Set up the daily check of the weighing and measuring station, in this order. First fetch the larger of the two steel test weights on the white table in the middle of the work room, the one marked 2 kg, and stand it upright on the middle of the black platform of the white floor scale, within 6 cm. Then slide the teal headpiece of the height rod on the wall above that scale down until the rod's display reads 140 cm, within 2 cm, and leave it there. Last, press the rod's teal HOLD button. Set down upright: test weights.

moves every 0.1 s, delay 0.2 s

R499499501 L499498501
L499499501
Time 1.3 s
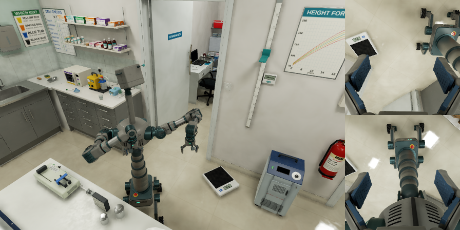C533 R426754509500600500400500491096e357736491 L529762522501600500400501491096e547725598

L498500501500500501500
L497502500499499503500
L497504499498499506500
L495507498498499509500
L493510497498498511500e510525497
L490511495498498513500e512531494
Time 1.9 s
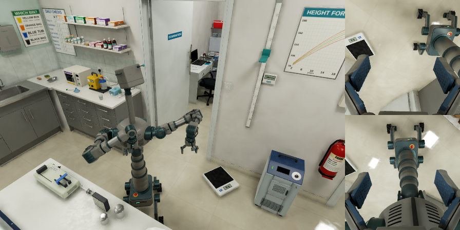C533 R426754509500600500400500491096e357736491 L529764522494600499401494490096e549729598

L487512492497500515500e512535491
L482513489497501516500e511536487
L476512486498502517500e510537481
L471510482499503518500e509538474
L465508479500505519500e506538467
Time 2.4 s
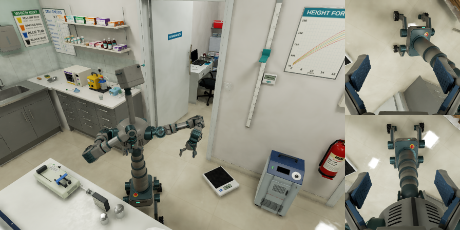C533 R426754509500600500400500491096e357736491 L521772516464593494407464491096e555747593

L458505477500507519500e504537461
R498498501e502501500 L451500476501510518500e500532455
L446494477501511516500e495524448
L439489478502513513500e491516443
L435486481503515510500e486507440
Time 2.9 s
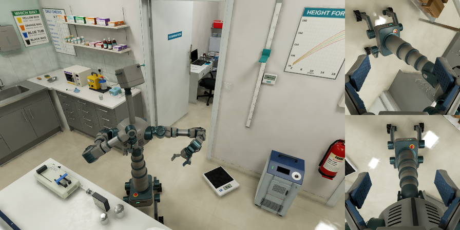C533 R426754509500600500400500491096e357736491 L501775505438578503422438501096e555765571

L432484483504516507500e480497436
L432485484504515503500e474490436
L435489482503511498500e469485440
L440497477502508493500e463482442
L447506471501504489500e458483446
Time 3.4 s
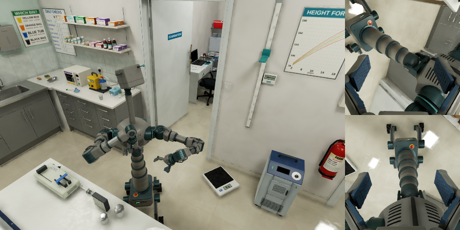C533 R425754509500600500400500491096e357736491 L466768495433569527432428516096e542762536

L453514464499500487500e456487453
L457519460497497485500
L459524460496496484500
L461526462495495484500
L463525464493494484500
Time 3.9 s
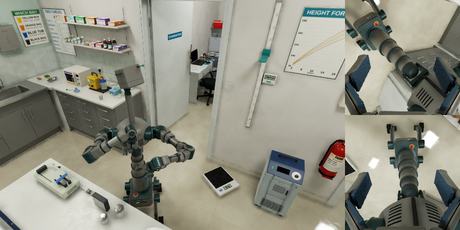C533 R426754509500600500400500491096e358736491 L437776475454584529416448518096e517754511

L466523468492494484500e452498478
L469520473492495485500e452501481
L472517478492496486500
L474515481492496486500
L477512483492496488500
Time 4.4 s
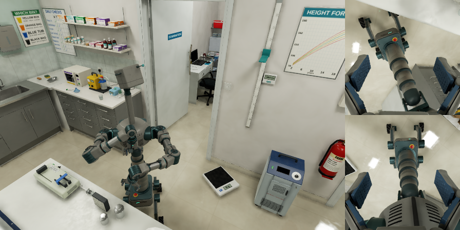C533 R425754509500600500400500491096e358736491 L420787460476596517405473516096e490752500

L481510487492497490500
L485507490493497492500e472503496
L488505492494497493500
L491503495495498494500
L494501497496499496500
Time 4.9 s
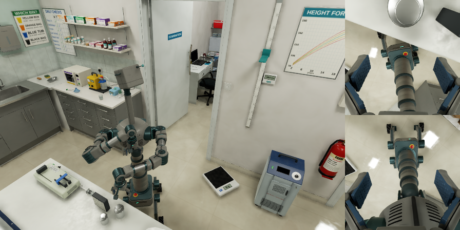C533 R425754509500600500400500491096e358736491 L408793451496600504401496512096e473750498

L497500499
hold
hold
hold
hold
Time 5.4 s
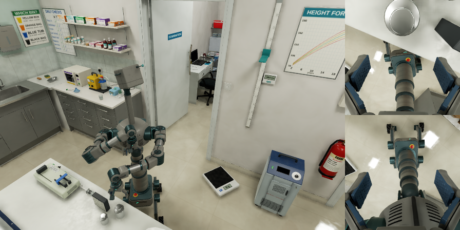C533 R425754509500600500400500491096e358736491 L407794450500600500401500511096e470750498

hold
hold
L500497502
hold
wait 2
L500506497
